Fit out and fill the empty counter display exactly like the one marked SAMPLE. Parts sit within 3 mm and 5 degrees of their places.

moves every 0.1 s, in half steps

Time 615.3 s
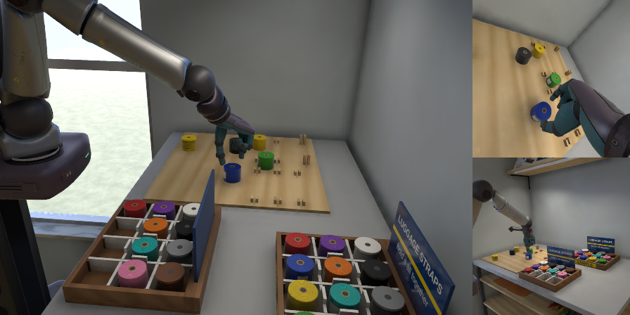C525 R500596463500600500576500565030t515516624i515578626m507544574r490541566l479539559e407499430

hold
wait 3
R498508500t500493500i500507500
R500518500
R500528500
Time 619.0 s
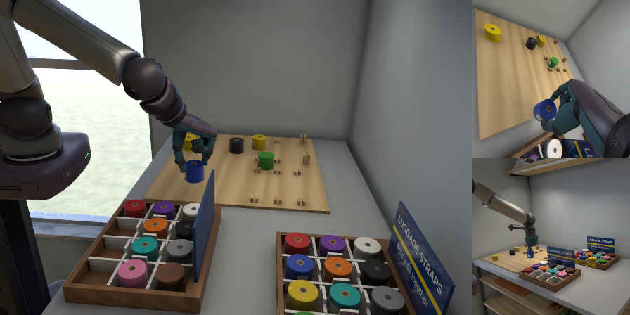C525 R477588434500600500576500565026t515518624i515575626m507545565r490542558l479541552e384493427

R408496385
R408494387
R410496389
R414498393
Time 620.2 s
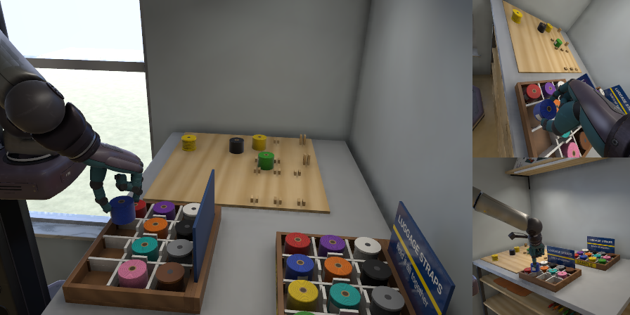C525 R448592399500600500576500565026t515518624i515575626m507545565r490542558l479541552e368495422

hold
hold
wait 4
R500510500
R500524498
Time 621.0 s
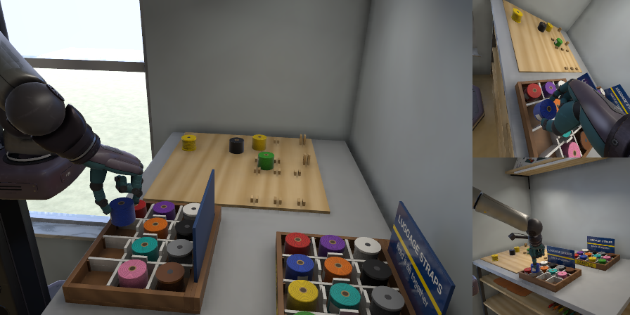C525 R448592399500600500576500565026t515518624i515575626m507545565r490542558l479541552e368495421

R498536498
R498542498
R498540500
R498536502
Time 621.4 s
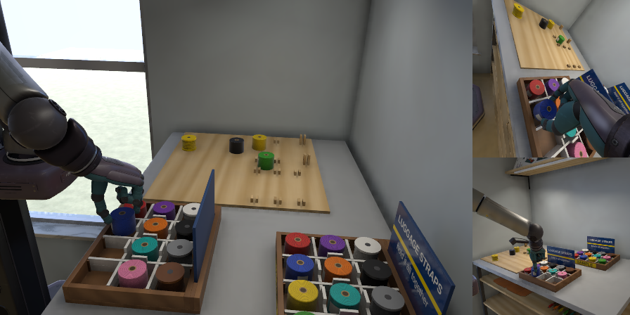C525 R448598398500600500576500565026t515518624i515575626m507545565r490542558l479541552e368498417

R500528502
R500520502
R500512502
hold
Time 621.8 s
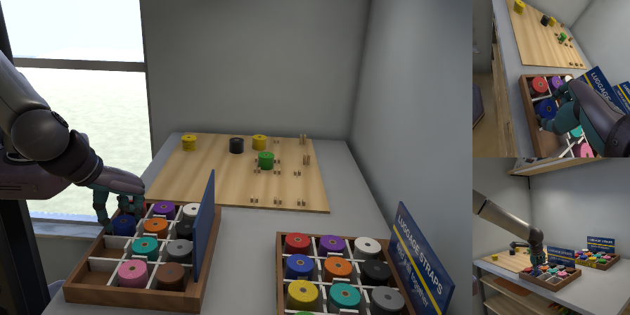C525 R448602398500600500576500565026t515518624i515575626m507545565r490542558l479541552e369499415

hold
hold
Rt501505499i501494499r500501500
Rt500502500i500498500r500501500
Rt500499500i500501500r500499500
Rt500497500i500503500r500499500
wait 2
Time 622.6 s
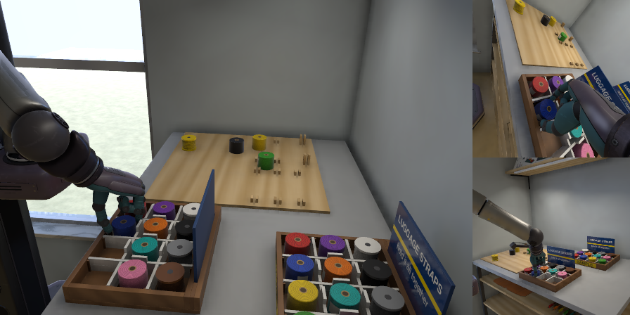C525 R448603398500600500576500565031t515515624i515578626m507545565r490541558l479541552e369499415

R498496500t500501500i500501500m500499504r500500502l500499502
R500482500t500501500m500499506l501497503
R502466504m500499507r500499506l500499505
R514456526m500500505
R529456552r500500504l500500503
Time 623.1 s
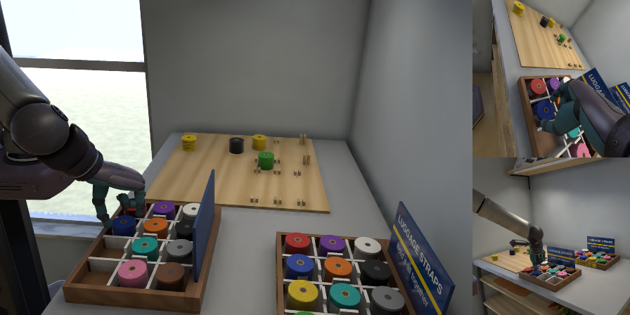C525 R449599399500600500576500565030t515516624i515578626m507543572r490540563l478539557e369498417

R545464583i500499500m500500502r500500502
R560474607r500500502l500500502
R568484621
R572490629
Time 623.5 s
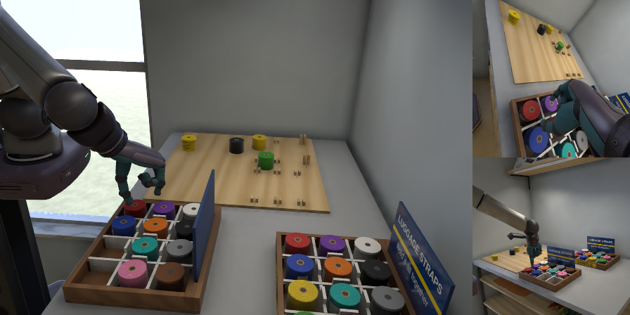C525 R457594413500600500576500565029t515516624i515577626m507543574r490540566l478539559e372494424

R574494631
R574496631l501500500
R574498633
R574498633
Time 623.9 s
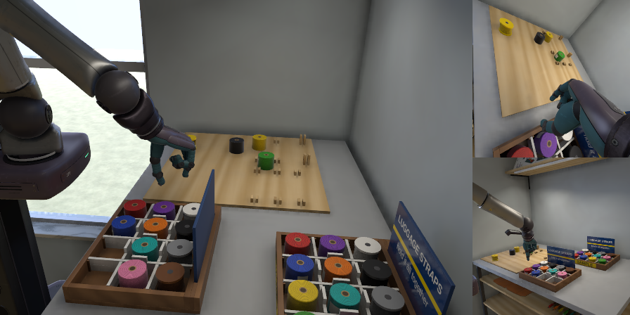C525 R469594433499600500576500565029t515516624i515577626m507543574r490540566l479539559e380492428

R574498633
R574496633
R574496631
R574496631
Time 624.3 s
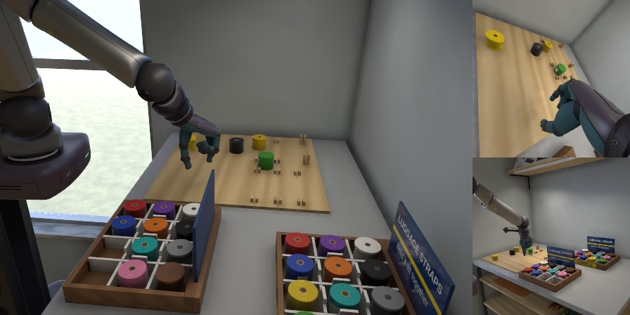C525 R481593453499600500576501565029t515516624i515577626m507543574r490540566l479539559e390492431

R572498631
R574498633
R572498633
R574496633
